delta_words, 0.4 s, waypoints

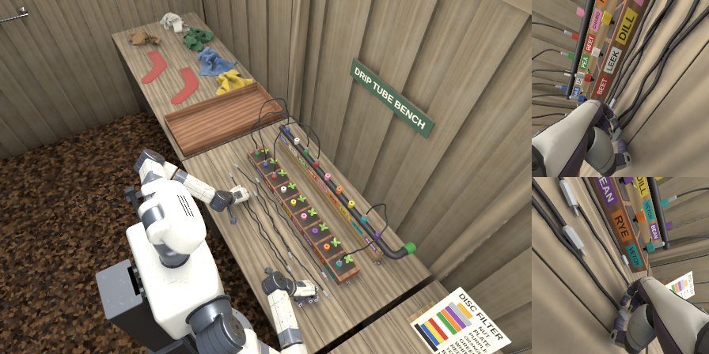R 158 1385 426, 29 88 -37, 85 -6 52, 11, tips 16 28 106, 17 66 108, 6 43 74, -10 41 66, -22 39 60. L -138 1384 910, -16 88 44, -89 6 -45, 11, tips 17 -29 106, 17 -66 108, 6 -43 74, -10 -40 66, -21 -39 59. Base. Camera 2204, -1 80 60, 100 1 0

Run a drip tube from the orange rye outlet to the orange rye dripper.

R right 2 down 1 near 1 tipaway 0 close 6t501504501i500494500m500500500r500500500l500500500 L away 1 close 6t501497500i501506500m500500500r500500499l500500500 B500500500
